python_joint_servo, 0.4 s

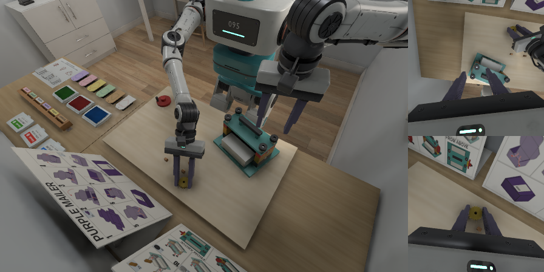R joints 88 -14 -110 39 -98 46 -142, 674 137 37, 52 24 -82, 42 -91 0, 38. L joints 132 49 -113 84 -64 103 49, 469 321 290, 0 0 -100, 28 -96 0, 60. Torso joints 308. Base. Camera 818 380 681, -45 -39 -81, -60 80 -5
right.servo_j([1.534, -0.251, -1.918, 0.686, -1.705, 0.806, -2.472])
right.gripper.move(0.038)
left.servo_j([2.308, 0.858, -1.964, 1.473, -1.125, 1.800, 0.861])
left.gripper.move(0.060)
torso.move(0.308)
base.move(0.000, 0.000, 0.000)

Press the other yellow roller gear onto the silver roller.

right.servo_j([1.588, -0.222, -1.904, 0.754, -1.698, 0.839, -2.446])
right.gripper.move(0.028)
left.servo_j([2.308, 0.858, -1.964, 1.474, -1.125, 1.800, 0.862])
